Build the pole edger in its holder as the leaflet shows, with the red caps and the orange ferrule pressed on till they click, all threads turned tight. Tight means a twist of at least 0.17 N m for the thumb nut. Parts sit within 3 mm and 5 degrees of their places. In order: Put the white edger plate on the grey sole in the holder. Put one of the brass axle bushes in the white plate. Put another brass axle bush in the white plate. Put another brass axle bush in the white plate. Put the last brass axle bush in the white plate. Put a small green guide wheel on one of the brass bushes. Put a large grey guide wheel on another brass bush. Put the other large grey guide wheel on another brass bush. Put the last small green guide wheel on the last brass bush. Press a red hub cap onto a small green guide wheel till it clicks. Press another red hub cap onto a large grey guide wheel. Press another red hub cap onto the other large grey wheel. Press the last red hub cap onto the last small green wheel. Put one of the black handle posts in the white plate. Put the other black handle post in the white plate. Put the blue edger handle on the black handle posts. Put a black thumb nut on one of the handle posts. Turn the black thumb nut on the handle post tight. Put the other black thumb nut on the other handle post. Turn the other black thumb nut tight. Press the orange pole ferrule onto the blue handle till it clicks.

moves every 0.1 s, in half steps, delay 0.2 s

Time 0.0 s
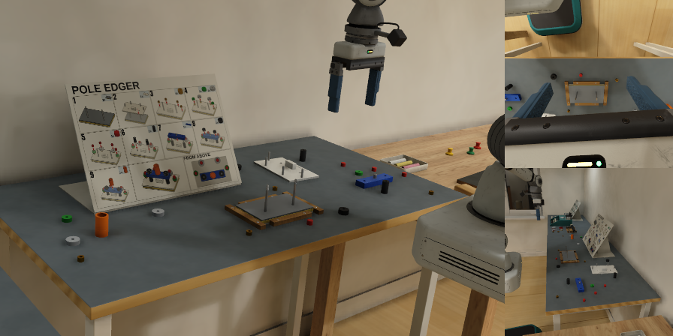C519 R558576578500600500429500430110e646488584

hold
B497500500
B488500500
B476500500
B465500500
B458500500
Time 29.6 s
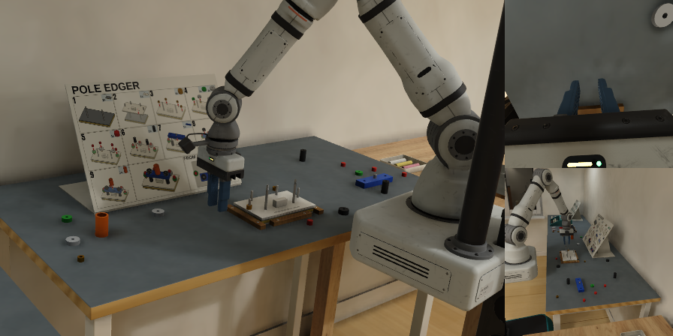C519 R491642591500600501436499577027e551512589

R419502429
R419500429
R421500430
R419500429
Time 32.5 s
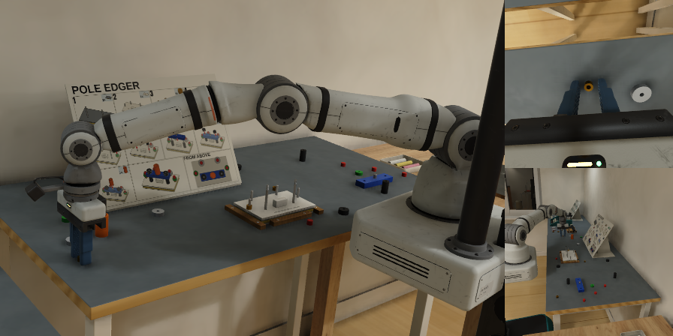C519 R431652539500600500436500577027e520573561

hold
hold
hold
hold
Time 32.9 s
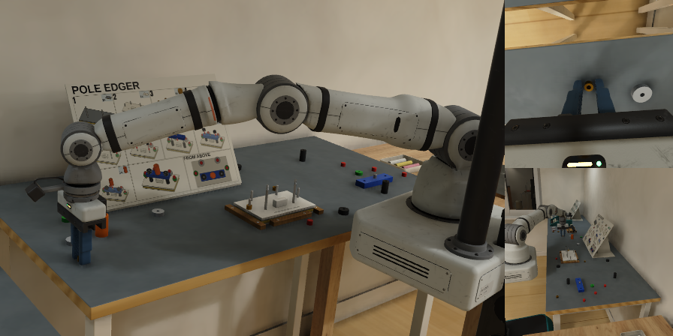C519 R432652539500600500436500577014e520573561

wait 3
R501488502
R504474505
R515462516
R531462532
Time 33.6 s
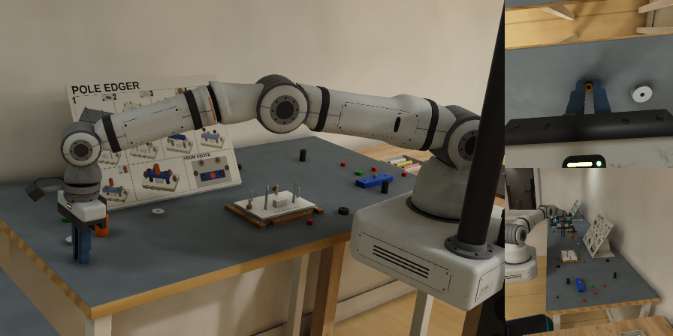C519 R432652539500600500436500577012e520573561

R550468552
R565478568
R575486573
R577490577
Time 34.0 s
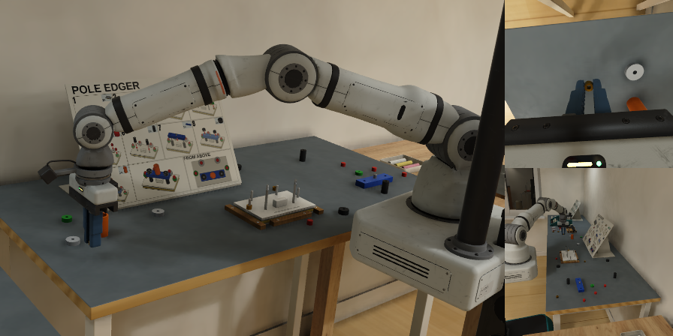C519 R438645545499600500436499577012e523556564

R577490577
R576490578
R576490578
R576492578
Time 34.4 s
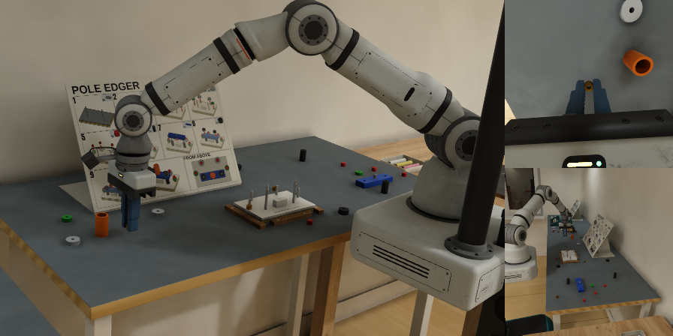C519 R453642561499600500436499577012e532535572

R576492578
R576492578
R576490578
R576490578
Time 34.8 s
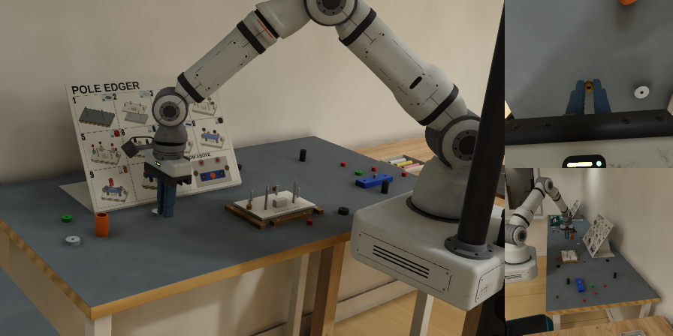C519 R469641577499600500436499577012e540523581

R576490578
R574492576
R574492576
R576492578
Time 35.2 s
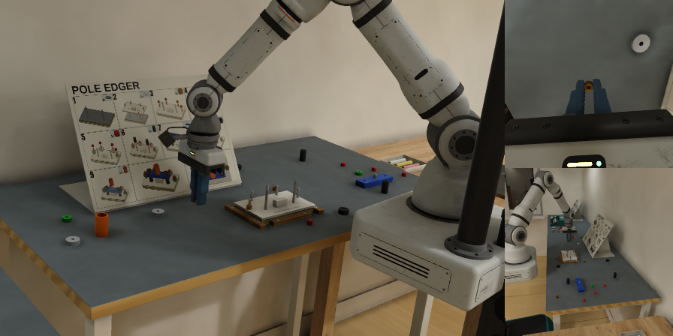C519 R485639593499600500436499577012e549514589

R576490578
R573492575
R566498565
R554506554
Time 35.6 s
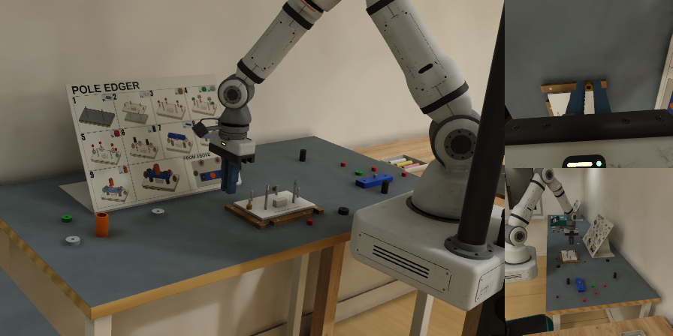C519 R501637609499600500436499577012e558507597

R535510536
R518510519500500500500
R508506507
hold
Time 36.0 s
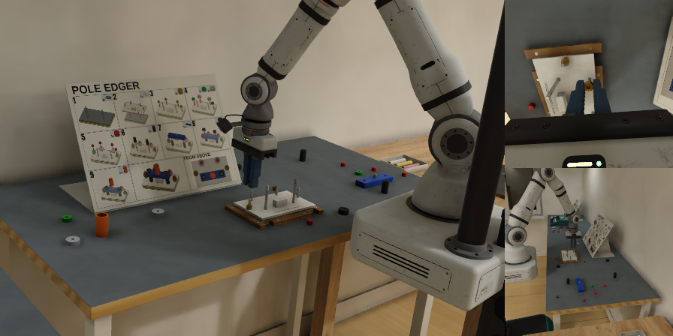C519 R512638621499600500436499577012e563505603

R500500500
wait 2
R500502500
R500506500
R500510500
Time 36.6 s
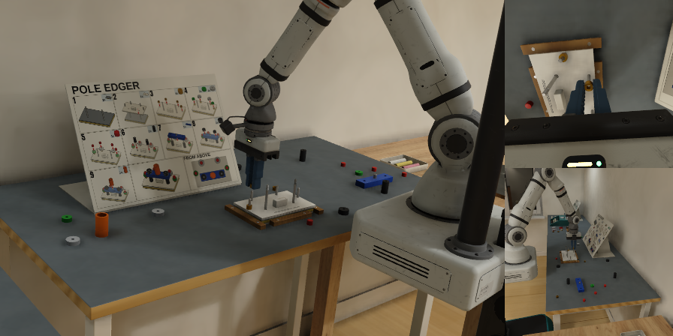C519 R513639621499600500436499577012e563505603

R500510500
R500510500
R500510500
R500510500
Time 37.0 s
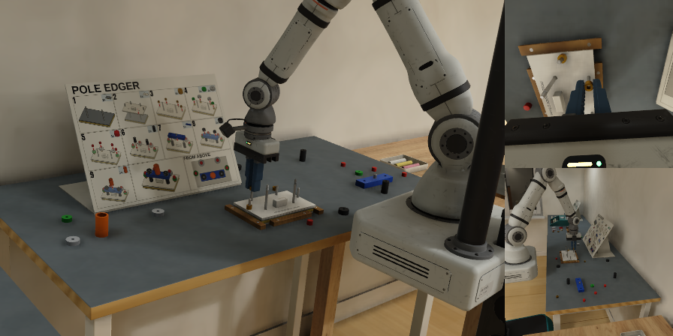C519 R513641622499600500436499577012e562506604

R500510500
R502510499
R500510500
R500510500
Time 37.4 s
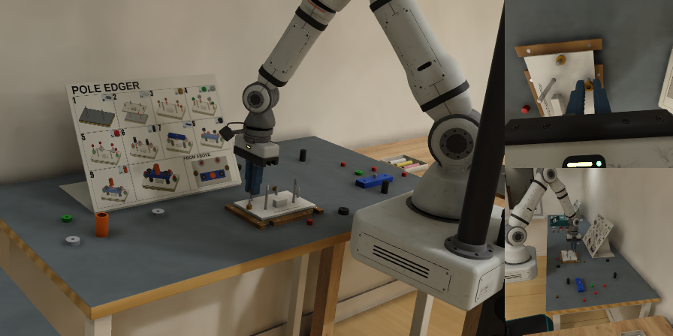C519 R513643622499600500436500577012e561507604

R500510500
R502510499
R500510500
R500510500
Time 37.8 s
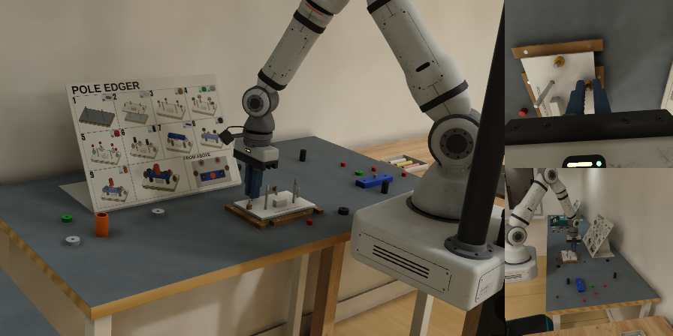C519 R513645622499600500436499577012e559508605

R500508500
hold
hold
R500500500
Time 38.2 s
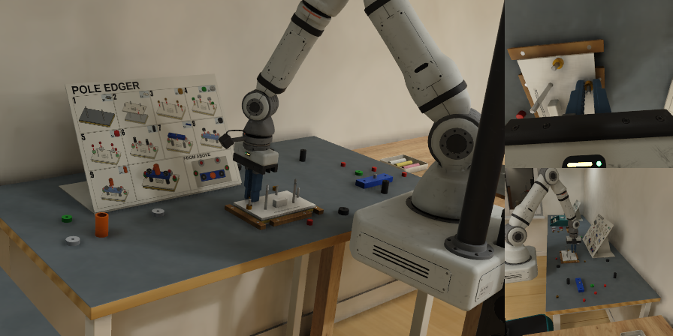C519 R513647622499600500436500577012e558509605

hold
R500500500500500500510
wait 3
R500498500
R500488500
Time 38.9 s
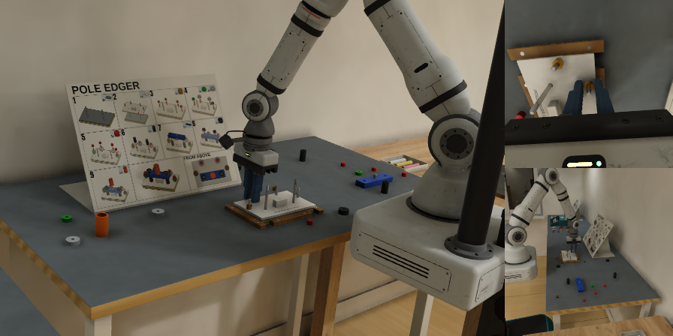C519 R513647621499600500436499577021e558509606

R501476502
R505460509
R510454522500500500505
R520462543
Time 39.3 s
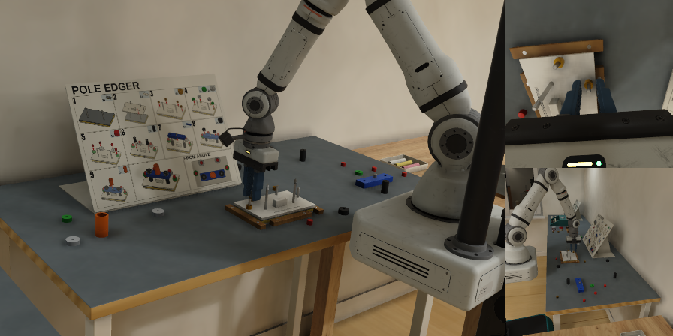C519 R513645622499600500436499577022e559508605

R529478564
R535494582
R538504592
R538510592
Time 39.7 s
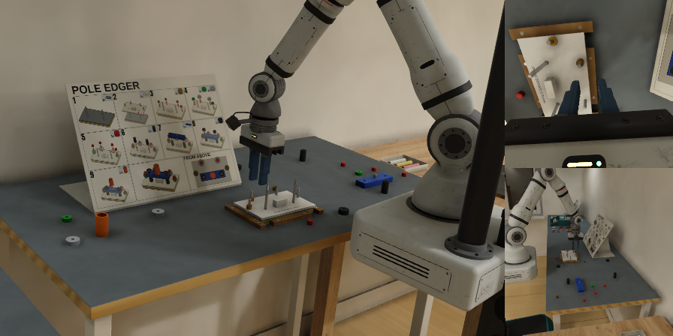C519 R517638630499600500436499577026e566504607

R538514588
R532522572
R524528552
R513528528
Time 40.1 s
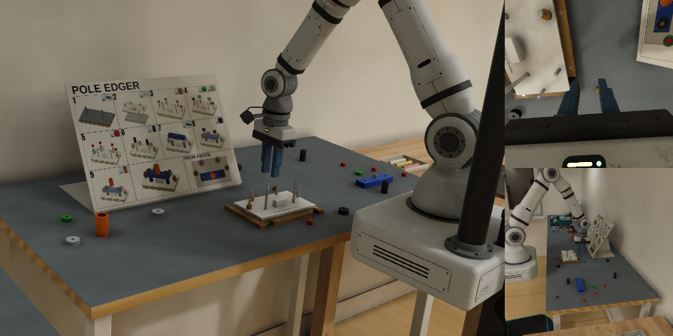C519 R524639648499600500436500577027e569506618

R504522512
R503514503
R500504500
hold
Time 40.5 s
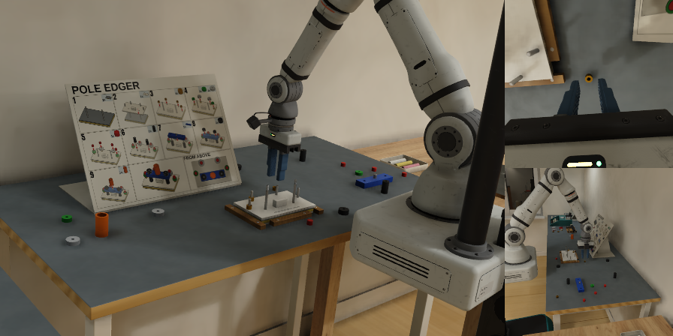C519 R528645656499600500436500577027e568509624

hold
R500514500
R503526500
R503530500
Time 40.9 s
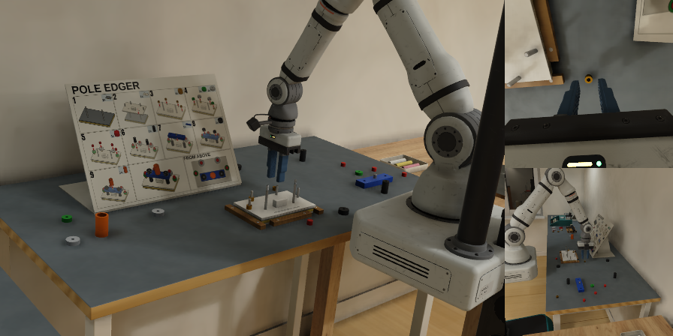C519 R528645656499600500436499577027e568510624

R500526500
R500518500
R500512500
hold
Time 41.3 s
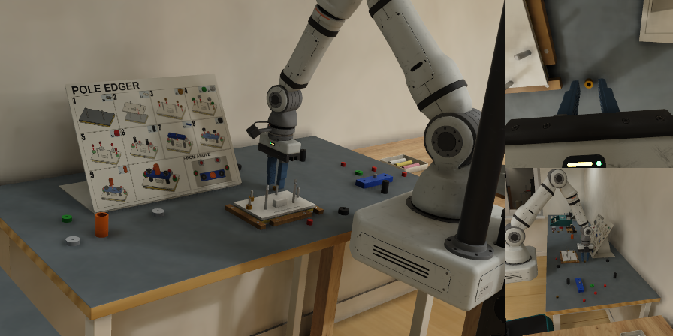C519 R528651656499600500436499577027e565513626

hold
R500498500500500500473
hold
hold
hold
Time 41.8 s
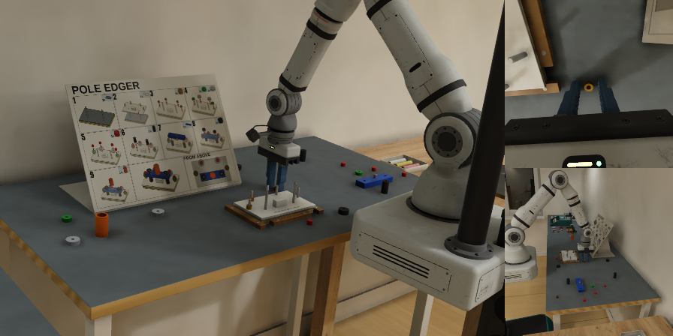C519 R528652656500600500436500577027e564514627

hold
hold
hold
hold
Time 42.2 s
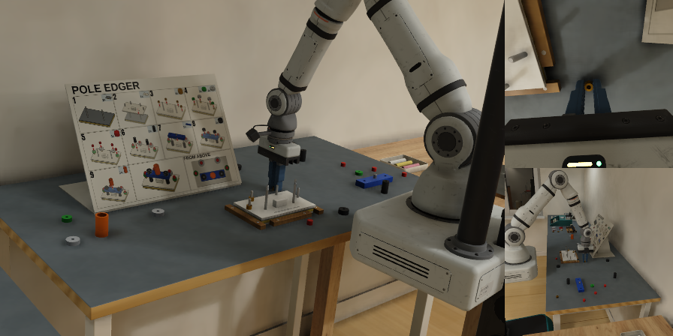C519 R528652656500600500436500577011e564514627

R500490497
R501476494
R499460480
R500450462
R499448439
R501456422
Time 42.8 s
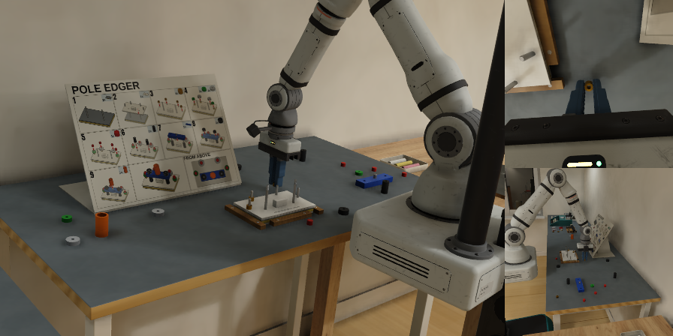C519 R528648654499600500436499577011e566511624

R501470422
R501484435
R500496459
R500504477
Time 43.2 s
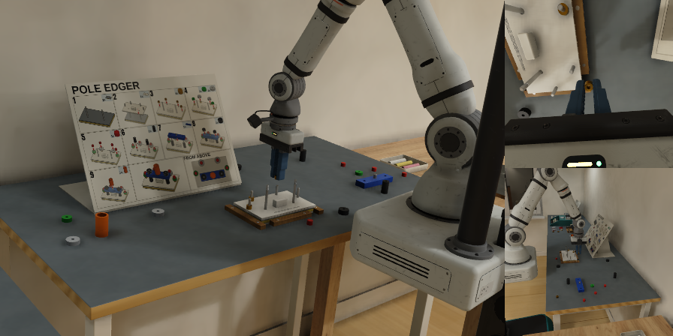C519 R528639640499600501436499577011e571503613

hold
hold
hold
R500502500
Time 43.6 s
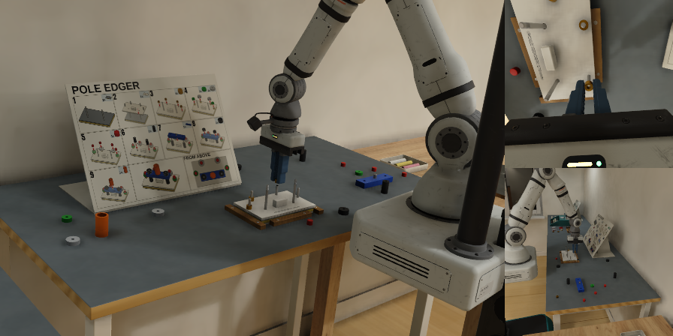C519 R528639634500600500436500577011e571502610

R499504498
R500506497
R502508499
R500510500
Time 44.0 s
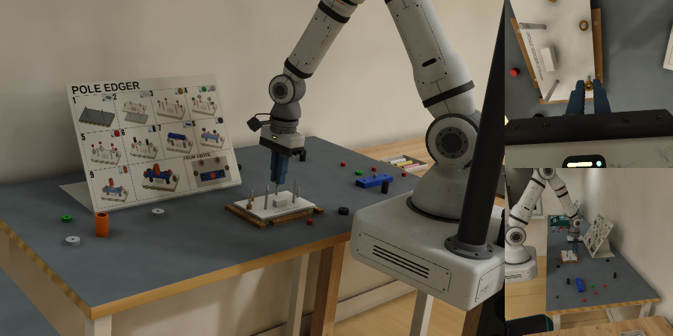C519 R528639634499600500436500577011e571502610

R500510500
R500510500
R500512500
R500510500
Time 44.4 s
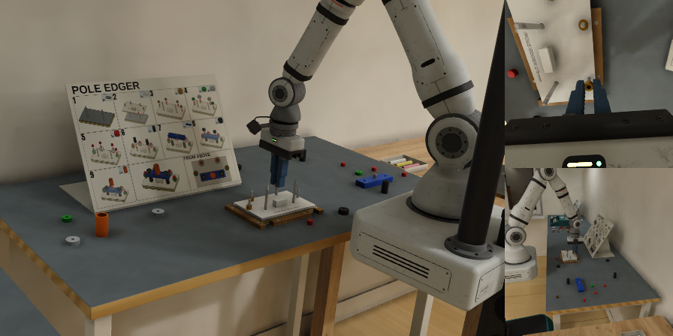C519 R528641634499600500436499577011e570503611

R500510500
R500510500
R500510500
R500510500
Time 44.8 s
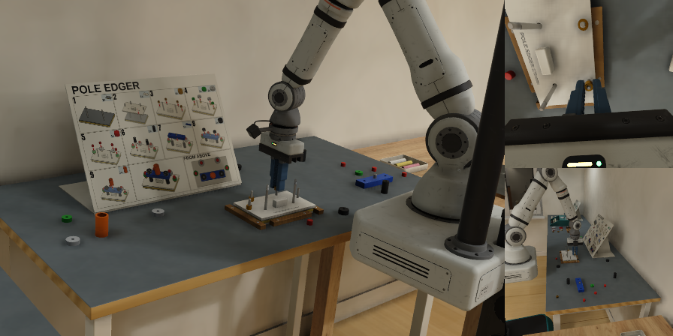C519 R528644634499600500436500577011e568504612

R500510500
R500510500
R500510500
hold
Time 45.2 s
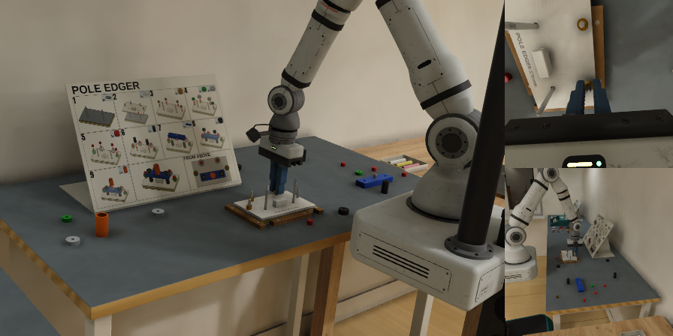C519 R528646634500600500436500577011e566506612

R500504500
hold
hold
R500502500500500500510
hold
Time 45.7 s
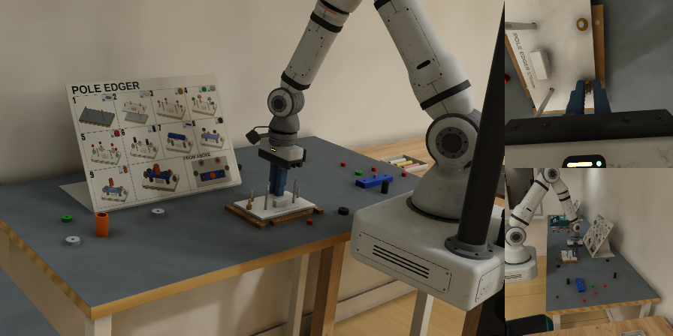C519 R528647634499600500436500577011e565506613

hold
hold
hold
R502498499
R502492499
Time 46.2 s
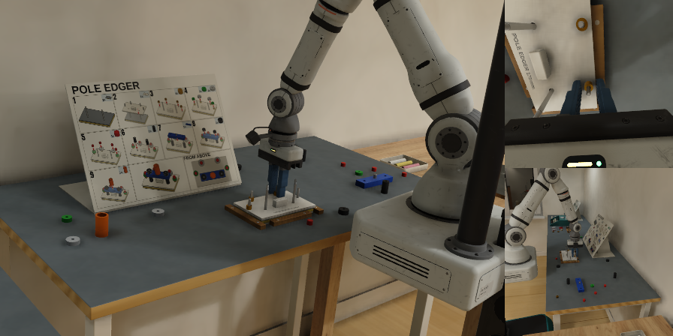C519 R528647634499600500436500577021e565507613

R500478500
R507464502
R519450508
R544454516500500500505
